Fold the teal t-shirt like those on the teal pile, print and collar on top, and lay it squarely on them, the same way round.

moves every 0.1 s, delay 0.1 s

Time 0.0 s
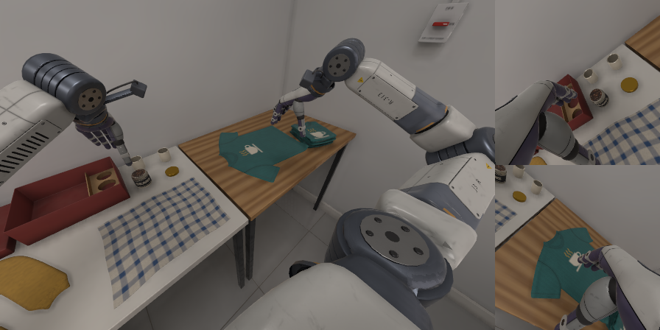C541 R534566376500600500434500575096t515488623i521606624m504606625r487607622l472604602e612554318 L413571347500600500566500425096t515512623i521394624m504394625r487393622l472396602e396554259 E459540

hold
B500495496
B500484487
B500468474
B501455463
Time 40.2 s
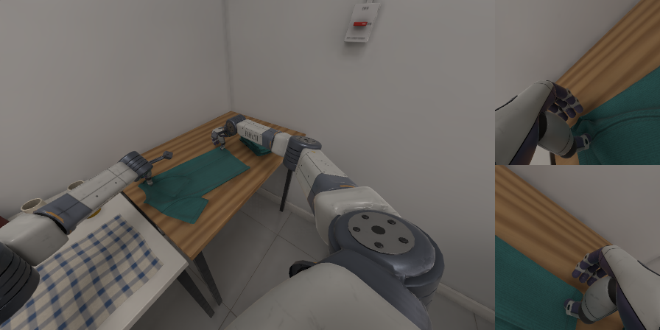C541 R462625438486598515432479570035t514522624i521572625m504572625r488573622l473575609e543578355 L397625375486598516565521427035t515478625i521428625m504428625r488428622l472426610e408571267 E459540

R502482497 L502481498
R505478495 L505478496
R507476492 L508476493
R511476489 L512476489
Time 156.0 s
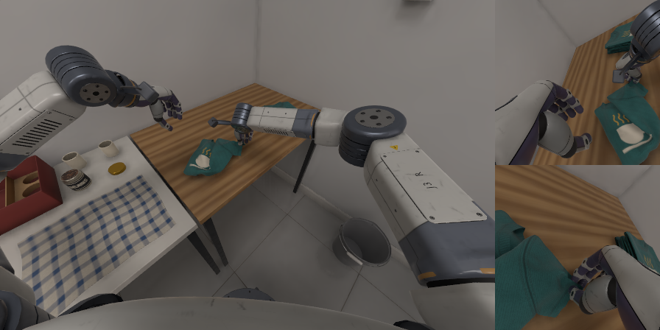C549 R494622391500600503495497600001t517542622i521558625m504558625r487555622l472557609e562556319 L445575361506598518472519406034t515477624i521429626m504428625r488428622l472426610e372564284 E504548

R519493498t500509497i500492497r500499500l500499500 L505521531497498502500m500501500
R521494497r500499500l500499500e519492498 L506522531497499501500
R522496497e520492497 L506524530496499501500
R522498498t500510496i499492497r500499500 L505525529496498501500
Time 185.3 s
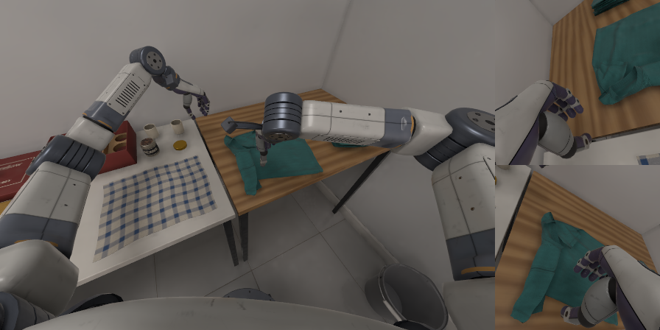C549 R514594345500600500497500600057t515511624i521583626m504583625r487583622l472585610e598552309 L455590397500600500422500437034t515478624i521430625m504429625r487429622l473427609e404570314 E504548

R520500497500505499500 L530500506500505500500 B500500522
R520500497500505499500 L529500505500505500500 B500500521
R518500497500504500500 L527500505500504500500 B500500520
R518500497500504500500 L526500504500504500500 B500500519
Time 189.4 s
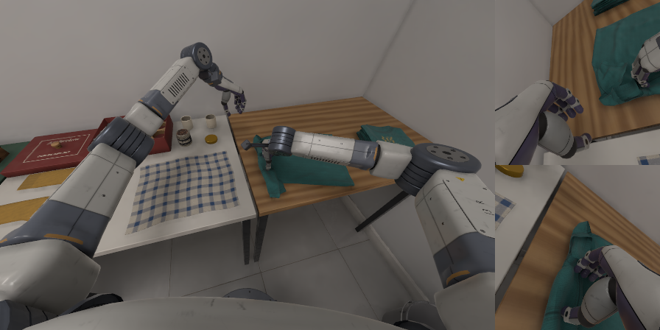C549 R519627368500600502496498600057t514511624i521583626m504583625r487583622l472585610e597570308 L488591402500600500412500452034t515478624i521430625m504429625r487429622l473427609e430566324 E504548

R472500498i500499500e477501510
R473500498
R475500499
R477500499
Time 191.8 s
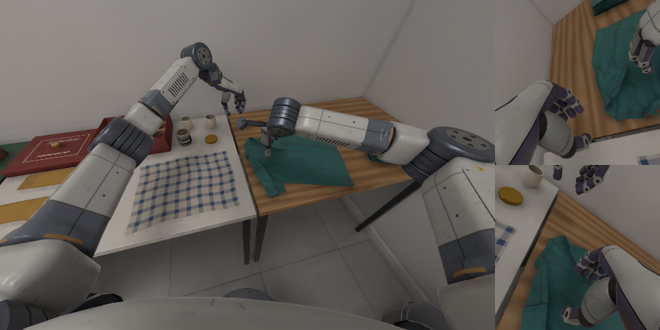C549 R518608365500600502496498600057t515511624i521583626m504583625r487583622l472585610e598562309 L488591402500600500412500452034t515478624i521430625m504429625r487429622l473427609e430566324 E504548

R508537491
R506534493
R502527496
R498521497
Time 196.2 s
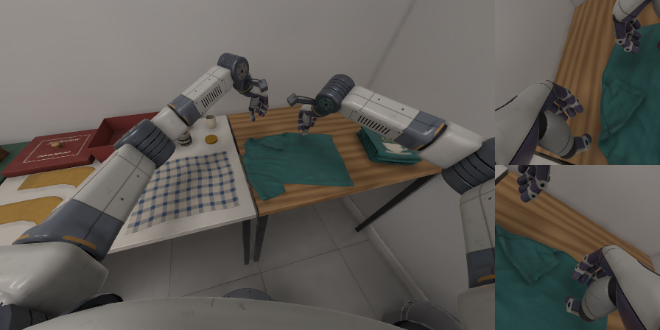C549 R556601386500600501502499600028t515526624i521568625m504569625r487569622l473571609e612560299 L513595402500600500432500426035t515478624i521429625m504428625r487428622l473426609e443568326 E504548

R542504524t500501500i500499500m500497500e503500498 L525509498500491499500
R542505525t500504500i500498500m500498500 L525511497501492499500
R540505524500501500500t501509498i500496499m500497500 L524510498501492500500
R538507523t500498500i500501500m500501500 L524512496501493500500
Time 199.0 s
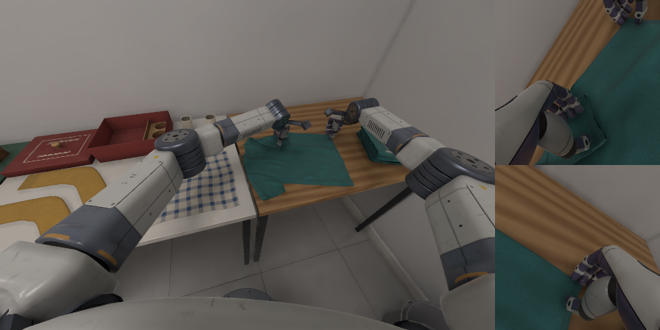C549 R599626412500600503508497600025t515527624i521567626m504567625r487568622l473570609e603571304 L540625397502600503458504409035t515478624i521429625m504428625r487428622l473426609e463572323 E504548

L500505500
R500504499t500504499i500497499m500499500r500494500l500494500 Lt500497500r500505500l500505500
Rt501510497i500494498m500498499 Lt500491499i500503500m500501500
R500504499t502516496i500491498m500496499 Lt501485497i499507499m500503500
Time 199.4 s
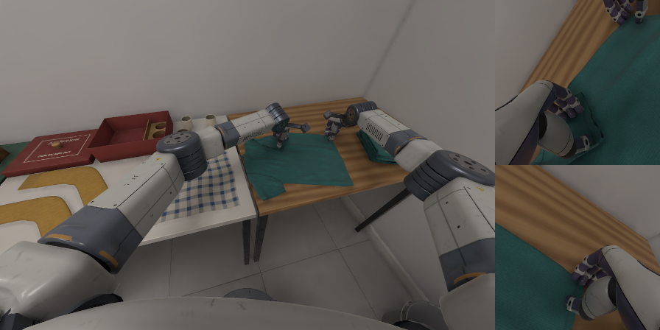C549 R599628412500600503508497600024t515528624i521567626m504567625r487566622l473568609e604572304 L540627398502600503459504409035t515478624i521429625m504428625r487429622l473427609e463574323 E504548

Rt502514496i500492498r500498500l500498500 Lt501484496i499509498m500505499r500502500l500502500
R500502499r500499500 Lt501487496i500508498m500505499r500503500l500503500
R500502498t500505499i500496499m500497500r500498500l500498500 Li500505499m500505499r500503500l500503500
Rr500498500l500498500 Lt500499500i500502500m500503500r500504500l500503500
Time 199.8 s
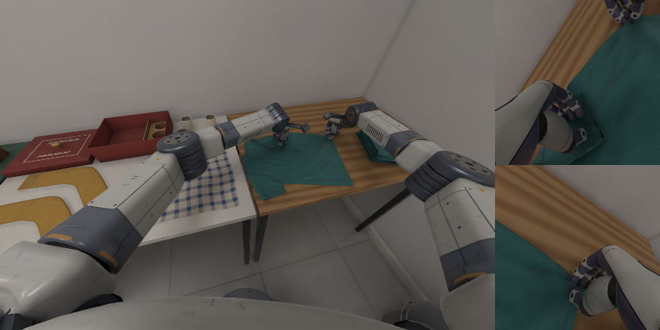C549 R599629411500600503508497600003t517542620i521558623m504563624r487561622l473563609e604572304 L540627397502600503459504409012t516461621i520437623m504432624r487433622l473432609e463574323 E504548

R500501498t500504499r500498500l500498500 Lt499511504i500498502m500502501r500502500l500501500
R500501498t500504499i500495499m500497500r500498500l500497500 Lt499509504i500498502m500502501r500503500l500503500
R500502498t500505499r500498500 Lt499506503i500500501m500503501
Rr500498500 Lt500500502i500503501m500504501r500504500l500504500
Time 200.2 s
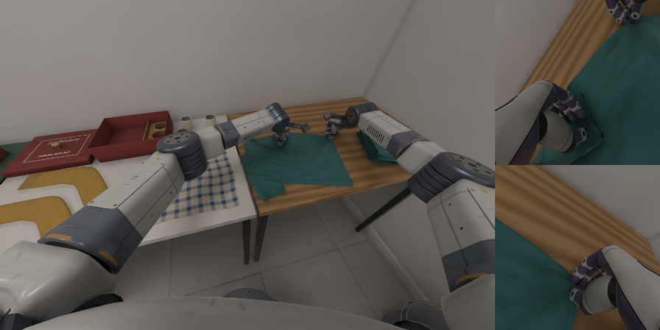C549 R599629410500600503508497600001t517543621i521558624m504561624r487559622l472561609e605572303 L540627397502600503458504409015t515466623i521437625m504436625r487437622l473435609e463574323 E504548

R500502498t500506498i499494498m500498499r500498500l500498500 Lt500498501i500504501m500504501
R500502498i499493498m500497499r500498500 Lt500496500i500504500m500505500r500504500l500504500
R501502498t500506498 Lt500495499m500502499r500505500l500506500
R501502498 Lt501489497i500506498m500503499r500506500l500506500
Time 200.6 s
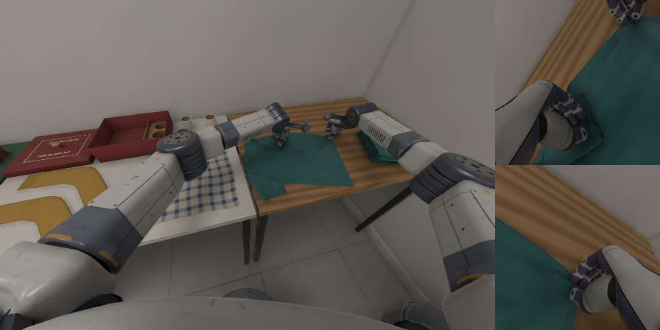C549 R599629410500600504508496600000t516544621i521558624m504559624r487557622l472558609e606572302 L540627398502600503459504409010t515466625i521441626m504440626r487441622l472439609e463574323 E504548

R500502498r500499500l500499500 Lt501484494i500508497m500504498
Rt500507498i500492498 Lt501486494i500508497
Rr500499500 Lt501490496m500503499l500501500
Rt500507497m500497499r500499500l500499500 Lt501493497
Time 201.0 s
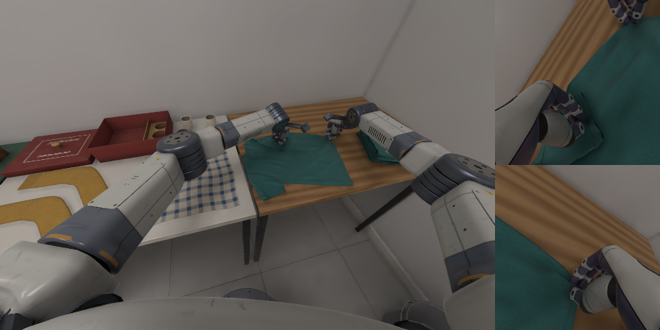C549 R599629409500600504508496600000t516544622i521558625m504558624r487555622l472557609e607572302 L540627398502600503459504409000t515454621i521445624m504445624r487447622l472445609e463574323 E504548

Rt500508497i500491497r500499500 Lt500505503i500501501m500502501r500505500l500505500
Rr500499500l500499500 Lt500504503
Li500503501m500503501r500505500l500505500
Rr500499500l500499500 Lt500499501i500505500m500503501
Lt500505501i500498500m500492501r500490500l500495500
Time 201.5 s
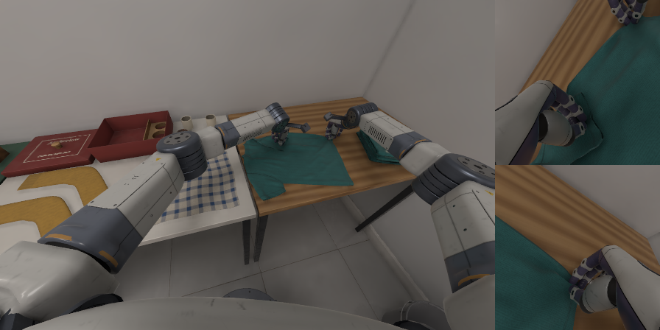C549 R599629409500600504508496600000t516544622i522558625m504558624r487554622l472556609e607572302 L540627398502600503459504409000t515458624i521446626m504447625r487452622l472450609e463574323 E504548

L500498500t500520500i501481499m500480500r499480500l500476501
L500497500r500481500l499479501
L500497501i500485500r501490500l500487500
Lr501492500l501493499
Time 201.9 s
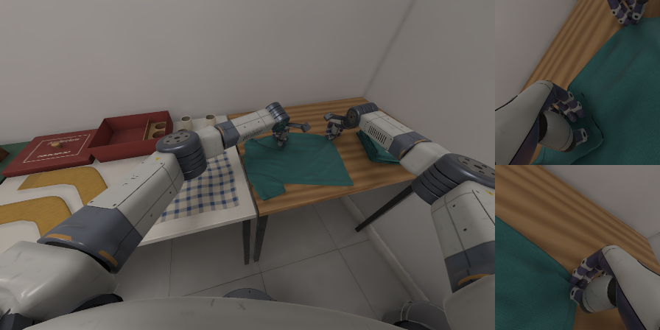C549 R599629409500600504508496600000t517544622i522558625m504558624r487553622l472555609e607572302 L540626397502600503458504409025t515473625i522433625m504432625r487436622l471432610e463573323 E504548

hold
hold
hold
hold
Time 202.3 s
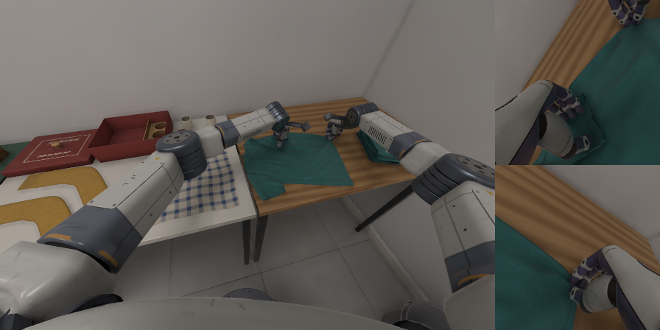C549 R599629409500600504508496600000t517544622i522558625m504558624r487553622l472555609e607572302 L540626398502600503459504409036t515479624i521428626m504428625r488428622l472425609e463573323 E504548

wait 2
L500503500
L500505500
L500505500
L501503501
L501502501
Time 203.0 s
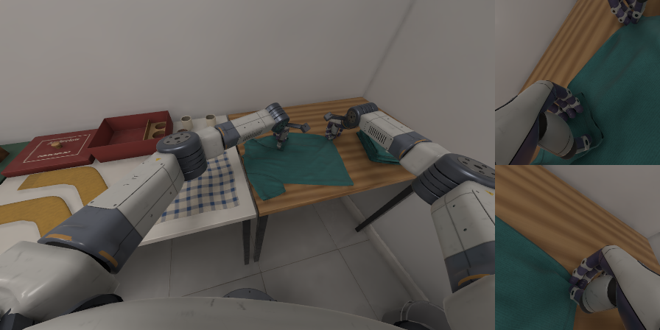C549 R599629409500600504508496600000t517544622i522558625m504558624r487553622l472555609e607572302 L540627397502600503459504409036t515479624i521428626m504428625r488428622l472425609e463574323 E504548

hold
hold
Lt500496500i500503500m500501500r500506500l500507500
Lt501489498i499506499m500503499
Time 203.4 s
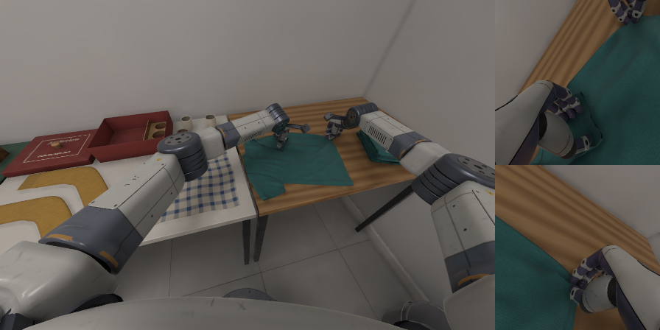C549 R599629409500600504508496600000t517544622i522558625m504558624r487553622l472555609e607572302 L540627398502600503459504409036t515479624i521428626m504428625r488428622l472426609e463574323 E504548

Lt501483496i499509498m500505499
Rm500497499 Lt501485497i500508498r500503500l501503500
Lt501490498i500506499m500504500r500503500
Li500504499r500503500l500503500
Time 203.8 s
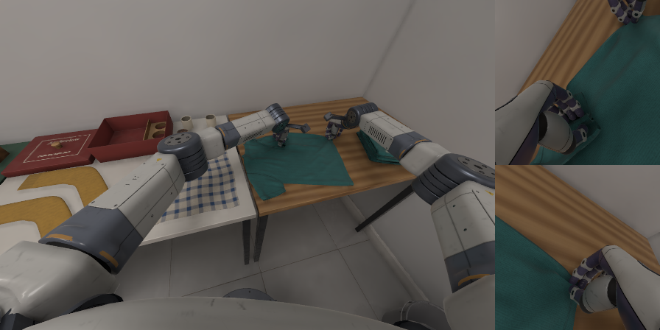C549 R599629409500600504508496600000t517544622i522558625m504558624r487553622l472555609e607572302 L540627398502600503459504409012t516462621i521437624m504433624r488434622l472433609e463574323 E504548

Ri499491497 Lt500495499i500504500m500504500r500504500l500503500
Lm500504499r500504500l500504500
Lt500496499i500504499m500504499
Lt500496499i500504499m500503499r500503500l500503500
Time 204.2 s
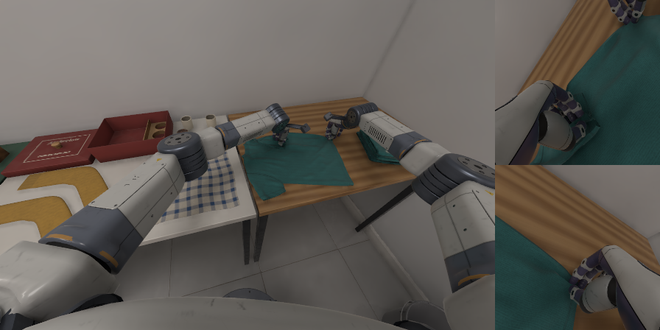C549 R599629409500600504508496600000t516543622i521558625m504558624r487553622l472555609e607572302 L540627398502600503459504409003t516457620i521442624m504438624r488439622l473437609e463574323 E504548

Lt500496499i500504499m500503500r500503500l500503500
Li500504499
Lt500496499i500505499m500502500l500502500
Lt500495499m500502500r500502500l500502500
Li499506499
Lt500494498m500502500r500502500l500502500
Lt500493498i499507498m500503500r500502500l500502500
Lm500503499
Li500508497r500502500l500502500
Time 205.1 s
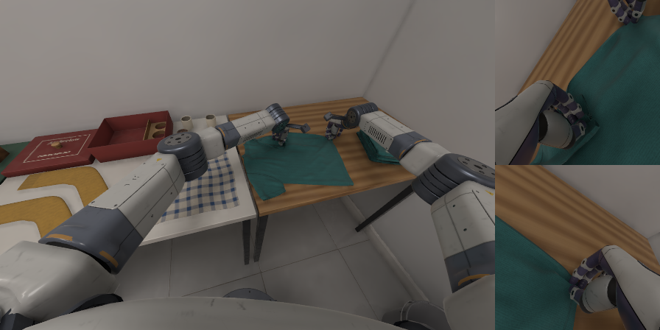C549 R599629409500600504508496600000t516543622i521558625m504558624r487553622l472555609e607572302 L540627398502600503459504409000t516457622i520442625m504443624r488445622l472443609e463574323 E504548

Lt501492497m500503499
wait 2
R500498499 L499496499500501500500r500501500
R500494499 L499490498500502500500
R500489498 L498485497500504500500
R500485497t500509496 L496484496500505500500
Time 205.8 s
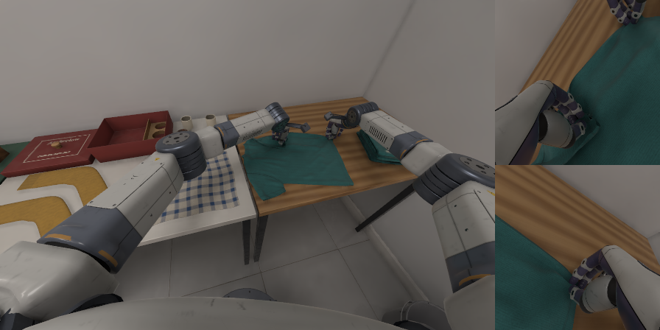C549 R599628409500600503508497600000t516543622i521557625m504557624r487553622l472555609e607572301 L539626397502600503457504410000t516457622i521442625m504444624r488447622l472445609e462573323 E504548

R500484496 L495484495500506500500i500509497
R499486495 L494485494500508500500
R499487493t501509497 L493485492500510500500
R500488490 L490486490500511500500l500501500
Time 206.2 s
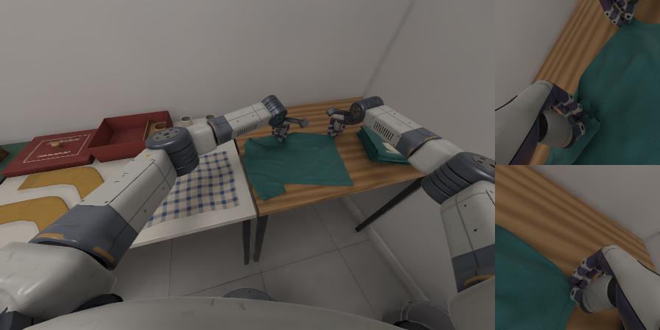C549 R598622407500600503508497600000t516544622i521557625m504557624r487553622l472555609e610570300 L538619395502600503450504414000t517457622i521442625m504444624r488447622l472445609e457571324 E504548

R499489488 L489487487500512500500t500491496e475495503
R499492486i499491497m500497500r500499500l500499500e514493489 L487490486499513500500
R498496485 L486495486499514500500
R499499485t501509496i499490497 L486499486500514500500t500491497
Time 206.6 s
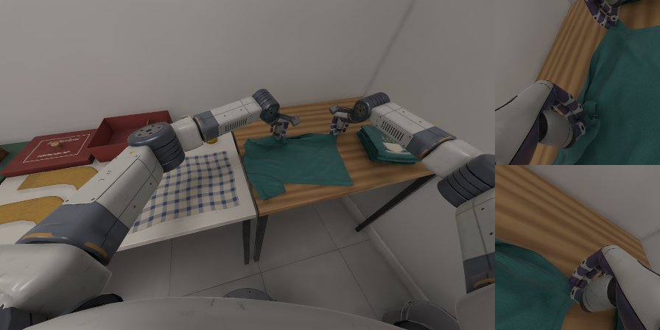C549 R598618403500600503508497600000t516544622i521558625m504557624r487553622l472555609e615568296 L534614390502600503436504423000t517457622i522443625m504444624r488447622l472445609e447570325 E504548

R499504485t501510496m501497499r500499500l500499500 L486504486500515500500
R499506485 L486506487499515500500
R499508487r500499500 L487508488499514500500m500503499
R499508488i499490496m500497499 L488509489500513500500r500501500
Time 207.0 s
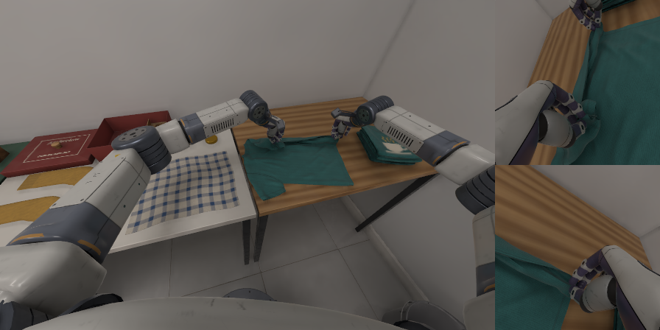C549 R598619397500600503508497600000t516543622i521557626m504556625r487552622l472554609e620567291 L528615385503600503422504437000t517457622i522442625m504444624r488447622l472446609e438572325 E504548

R499509490 L491511490500511500500t500491496
R499511492t501511496 L491513492500510500500i499510497
R499511494 L493514493499508500500
R500511495 L493515495499507500500
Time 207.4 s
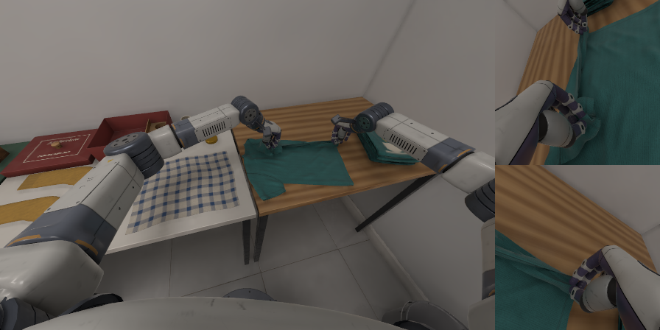C549 R597622393500600503508497600000t516543622i521557625m504555625r487551622l472554609e622569288 L524619381503600502413504451000t517457622i522442625m504444624r488448622l472446609e433576323 E504548

R500510496l500499500 L495513496499506500500t500490496l500501500
R500509496 L497512496500504500500
R500505498 L498507498500502500500
L499503499500501500500
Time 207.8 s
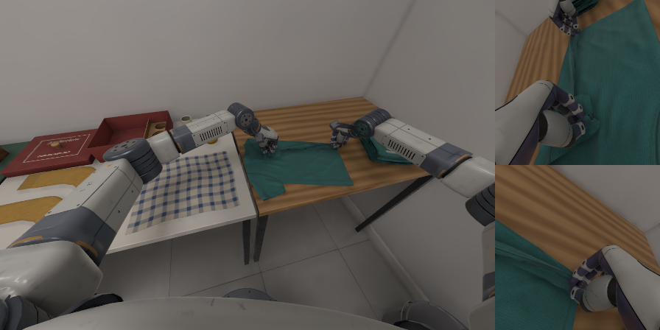C549 R597626391500600503508497600000t515544622i521557626m504555625r487551622l472553609e623570287 L522624379503600501409504458000t517457622i522443625m504445624r488448622l472446609e431579322 E504548

hold
hold
hold
R500501498t501509497i500490497l500501500 L500502500t500491497i499508497l500499500
R500501495t500500499i500496498m500501499r500505500l500505500 L500504500t499500499i499502498m500498500r500495500l500494500
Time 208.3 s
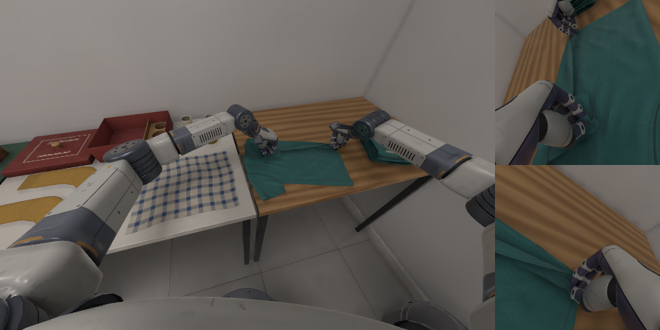C549 R597626391500600503508497600000t515544622i521557626m504555625r487551622l472553609e623571287 L522625379503600501409504459000t517457622i521443625m504445624r488448622l472446609e431579322 E504548

R500501492t500489501i500505499m500508500r500511500l500511500 L500505500t498510502i500495500m500492501r500489500l500491500
R499500489t499488502i500505500m500506501l500509500 L501503499t498512502i500494500r500492499
R498500488t500482502i500513500m500511501r500513500l500511500 L500501499t499520502i500486501m500487501r500491499l500491500
R499500487t500489501r500508500l500509500 L499500498t500509501i500494500m500495500r500493500l500492500
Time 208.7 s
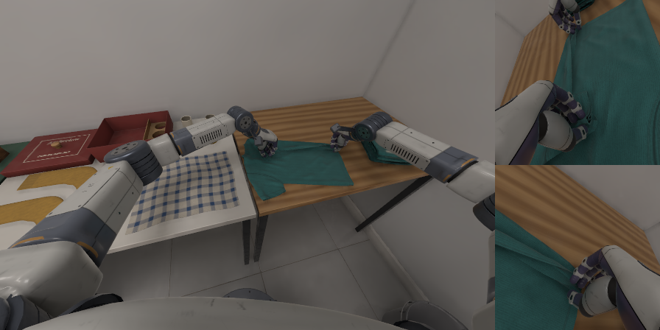C549 R597626387500600503508497600013t515534624i521561625m504562625r487561622l472563609e625570285 L522627378503600501409504459014t515466624i521438625m504437625r488439621l472438609e431580322 E504548

R499500486t500494500i500505500m500505500 Lt500512500i500490500m500490500r500489501l500487500
R499500486t500499500 L499500499t500504500i500497500m500496500l500492500
R499500487 L499500500t500507500i500494500m500494500r500492500l501492500
R499499488 Lm500497500
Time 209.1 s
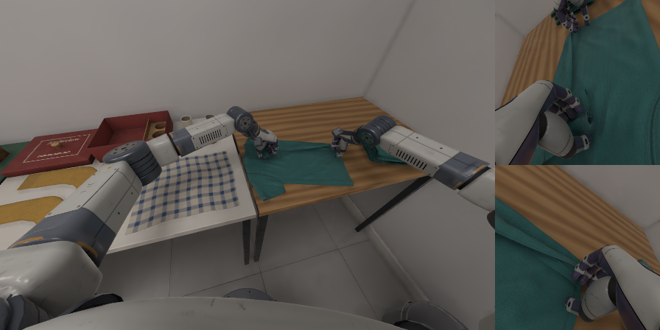C549 R596626382500600503508497600028t515526624i521568625m504568625r487568622l472570609e628570280 L521626378503600501409504459035t515478624i521428625m504428625r488428622l472426610e431580322 E504548

R499496489 L499497500t500503500i500497500
R499493489 L500494499
R499487490e506490493 L500488498500497500500
R499481490t500501500r500497500l500497500 L500484497500494500500t500494500i500505500m500505500r500505500l500504500e494488502
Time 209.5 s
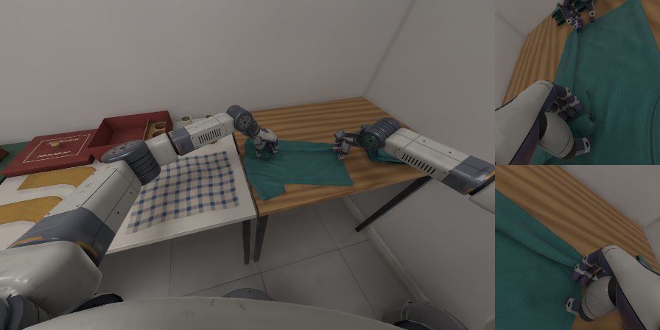C549 R596625377500600503508497600027t515526624i521568625m504568625r487568622l472570609e630570277 L521625378503600501409504458042t515482624i521425625m504425625r488425622l473422610e430580322 E504548

R500482492t500506499i500498500m500498500r500495500l500494500 L500483495500493500500l500508500
R500487493t500501500i500501500m500499500r500498500l500498500 L500484493500493500500i500505500m500505500r500505500l500503500
R499489493500500500500t500505499i500497499m500498499r500502500l501502500 L500486491500491500500t500496500i500505500m500504500r500504500l500503500
R500487491t500498501i500499500m499500500r500503500 L499484490500489500500i500502500m500501500l500502500
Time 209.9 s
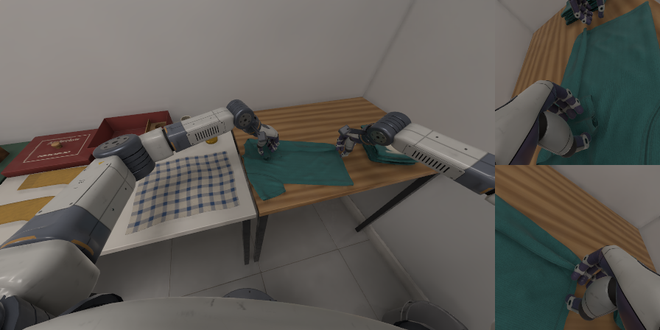C549 R596618374500600503508497600024t515529624i521568625m504567625r487565622l472567609e632566274 L521619376503600502414504450031t515476624i521430625m504430625r488430622l473428610e428576322 E504548

R499486490m500501500 L499483487500488500500i500502500m500502500
R499487488m500501501 L500483484500487500500t500495499i500503500m500502500
R500489487t500499500 L500486482500485500500t500500499i500501500m501500500
R500491486 L500489480500484500500t500500501m500501500
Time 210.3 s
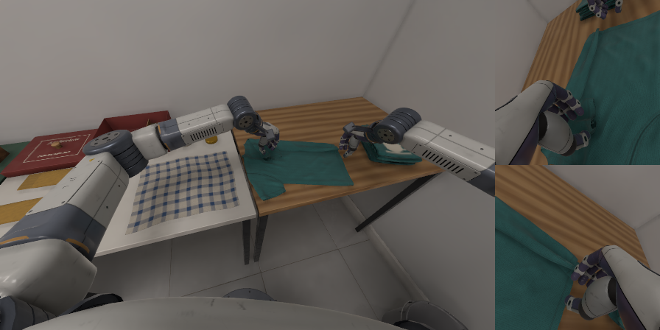C549 R596613370500600504508496600025t515527625i521566625m504567626r487567622l473570609e634564271 L521612370503600503424504435024t515472624i521434625m504433625r488432622l473430610e425573322 E504548

R500493485 L500493477500483501500t500502501
R499495484 L500495475499482501500
R499496483 L501496473499481500500
R499497483 L501496472500480500500e506498502
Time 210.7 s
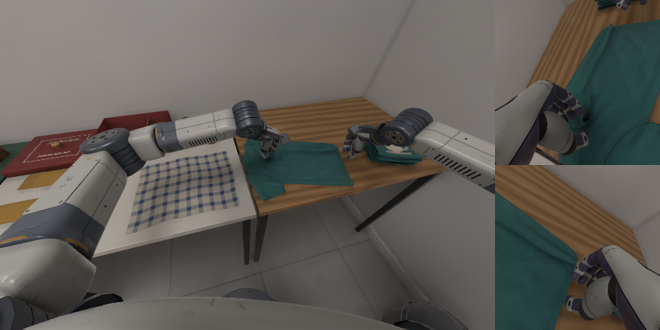C549 R596610364500600504508496600025t515527625i521566625m504567626r487567622l473570609e636563266 L521609361502600503441503419025t515474625i521434625m504433625r488432622l473430610e424572322 E504548

R499497483 L500497471500480500500e510497503
R499498483 L500498471500481500500
R500500483 L500500473499482500500
R499501484 L501501475500482501500
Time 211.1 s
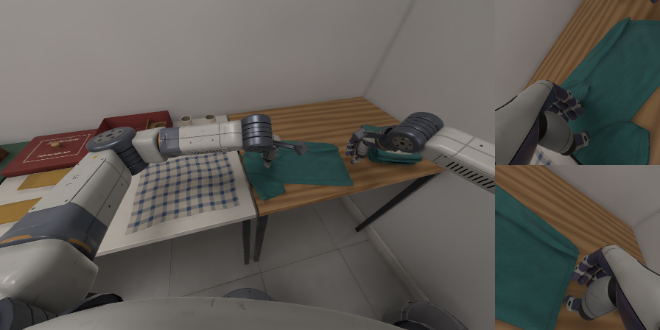C549 R595609357500600504508496600025t515527625i521566625m504567626r487567622l473570609e638562261 L521608350502600504465504406025t515474625i521433625m504434625r488432622l473430610e427571323 E504548

R499503485 L500504477500484501500
R499505486 L501507478500485501500
R500506488 L500509480499487500500e516505501
R499506489 L500509482499488500500e514498502
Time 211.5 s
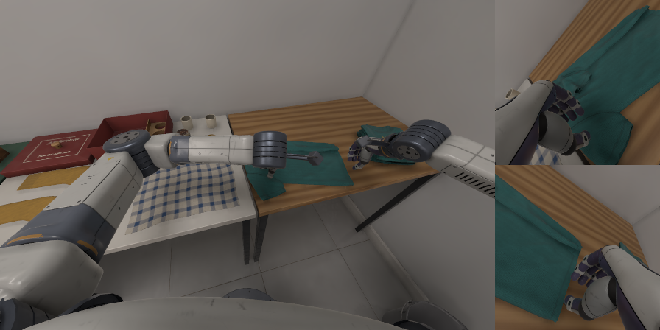C549 R595611351500600504508496600025t515527625i521566625m504567626r487567622l473570609e640562256 L521610341501600504487504401025t515474625i521433625m504434625r488432622l473430610e434573324 E504548

R500506491 L500508485500490500500e513495502
R500505492 L500506489500492501500e511494502
L500504493500495501500e507498501
Le502497501
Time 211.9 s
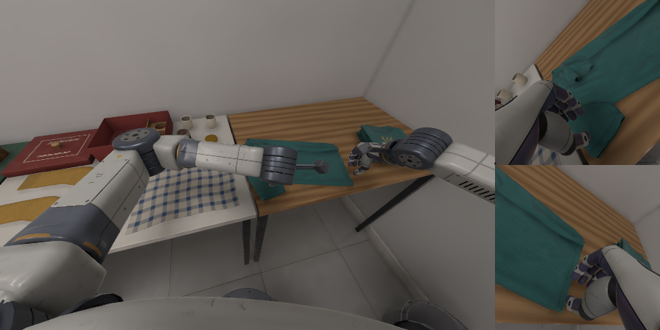C549 R595613347500600504508496600025t515527625i521566625m504567626r487567622l473570609e641562253 L521613335500600504500504400025t515474625i521433625m504434625r488432622l473430610e439573325 E504548

hold
R500500500
R500500500
R500503500 L501502500
R500507500 L501507500
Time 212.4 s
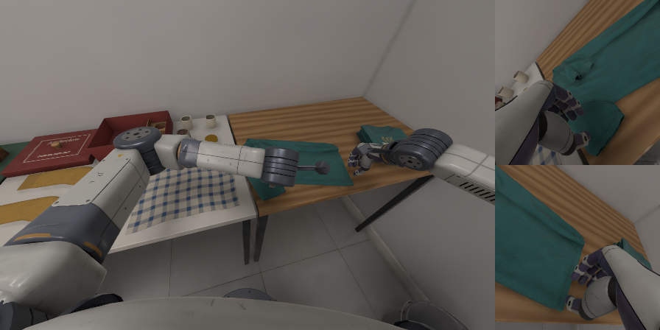C549 R595613347500600504508496600025t515527625i521566625m504567626r487567622l473570609e641561252 L521613335500600504501504400025t515474625i521433625m504434625r488432622l473430610e439572325 E504548

R500512500 L501513499
R499516500 L501516499
R499519499 L501518499
R500520499 L501520499
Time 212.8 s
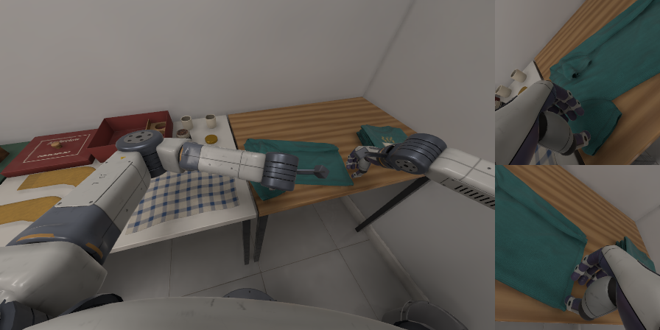C549 R595617347500600503508496600025t515527624i521566625m504567626r487567622l473570609e641562253 L521617334500600504501504400025t515474625i521433625m504434625r488432622l473430610e440574324 E504548

R500520499 L501520499
R500519500 L501519499499500500500
R499517500 L501517499
R500514500 L501514499
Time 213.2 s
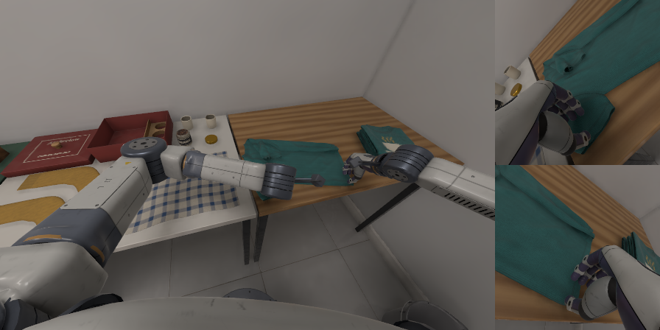C549 R595625347500600503508497600025t515527625i521566625m504567626r487567622l473570609e640564253 L521625334500600504501504400025t515474625i521433625m504434625r488432622l473430610e440579323 E504548

R500510499 L501510499
R500505499
R500504500t500504499i500499500m500498499r500494500l500493500 L500504500t501496499i500502500m500501500r500507500l500507500
Rt501509498i500496499m500497499 L500504502t501491498i500504499m500502499
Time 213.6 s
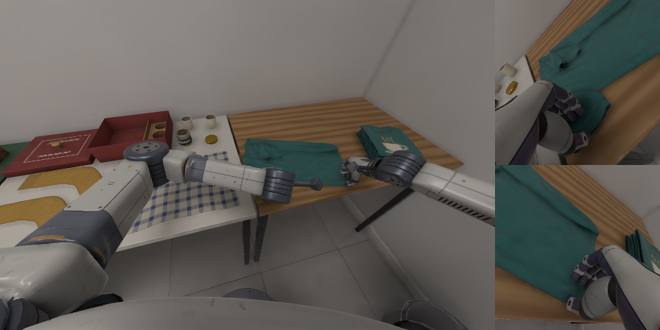C549 R595628347500600504508496600024t515528624i521566625m504567626r487567622l473570609e640566254 L522628334500600503501503400024t514473624i521433625m504434625r488432622l473430610e440581323 E504548

R501503502t502514496i500493498m500495498 L500503502500500500500t502486496i500507498m500504499r500505500
Rt502515496i500493498 L500503503t502484496i500508498m500504499
R501502502i500494499m500497499r500499500 Lr500501500
Rm500498500r500498500l500499500 L500501501m500502499l500501500
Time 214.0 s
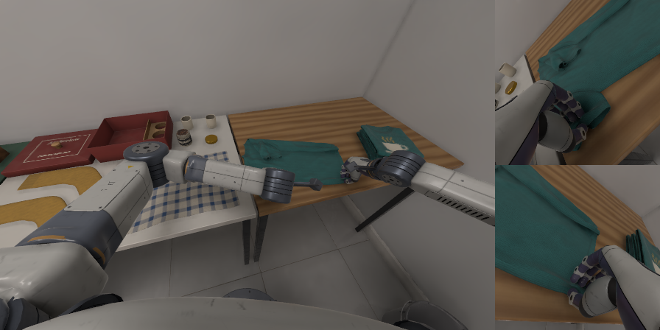C549 R595629347500600504508496600007t516540621i521561624m504563624r487562622l473563609e640566254 L522629334500600503501503400007t516460621i521440624m504437624r488439622l473437610e440581323 E504548

R500501501t500503499i499496499m500498500 L500501501t500496499i499504499m500503500r500503500l500503500
Rt500504499i499496499m500497500r500497500l500498500 L500501502t500496499
R501501502 L500501502
R501501502t500505499i500496499l500498500 L500501502t501495498i500505499m500502500r500502500l500502500
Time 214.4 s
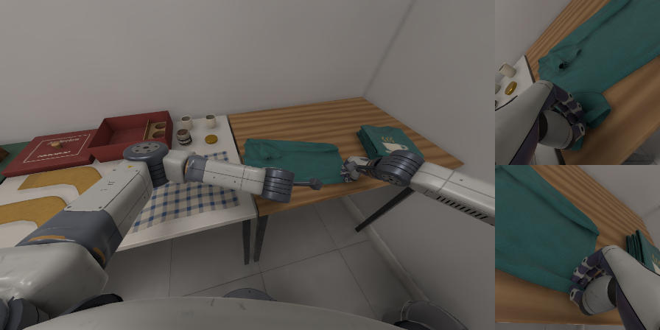C549 R594629348500600504508496600002t517543620i520559624m504560624r487559622l473562609e640566255 L522629335500600503501503400000t516456621i521442624m504440624r488441622l473439610e440581323 E504548

Ri500495499m500498500r500499500l500498500 L500501502r500502500
R501501502t500506498m500498500r500499500 L500501502t501494498
Ri500494499r500498500l500498500 L500501502i500505499m500502500l500501500
R500502502i500494498m500497499 L500501503r500501500
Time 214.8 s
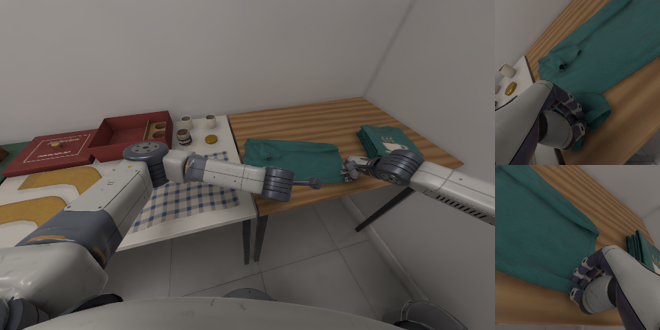C549 R595629349500600504508496600000t516543621i521559624m504559624r487558622l473559609e640566255 L522629335500600503501503400000t516457621i521443624m504442624r488443622l472441610e440581323 E504548

R500502502t500507497 Lt500493498l500501500
R500502502i500494498r500499500l500499500 L500501503i500506498m500502499r500502500l500502500
Lt501492497e500496501
hold
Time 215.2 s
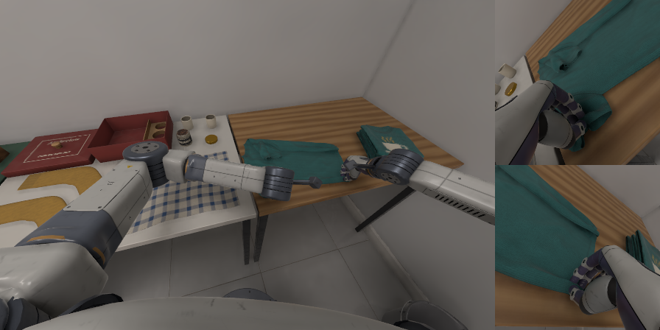C549 R595629349500600504508496600000t516543621i521558624m504558624r487556622l473558609e640566256 L522629336500600503501503400000t516456621i521443624m504443624r488444622l472442610e440581323 E504548

R500502501 Li499507498r500501500
Lt500492497
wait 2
R500499501 L500495502500501500500t501491497m501502500l500501500
R500496501 L500489504500502500500
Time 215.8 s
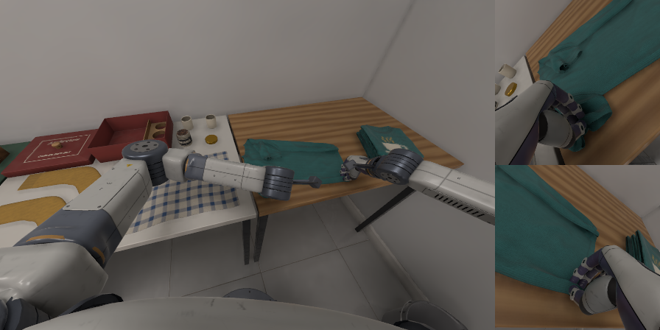C549 R595629349500600504508496600000t516543621i521558624m504558624r487555622l473557609e640566256 L522629336500600504501504400000t516457622i521443625m504444623r488446622l472444610e440580323 E504548

R500493502 L500482506500502500500
R500490502 L500479506500503500500i500508497r500501500
R501489502 L500477508500504500500t501491496m500502499l500501500
R500489502 L500476511500504500500
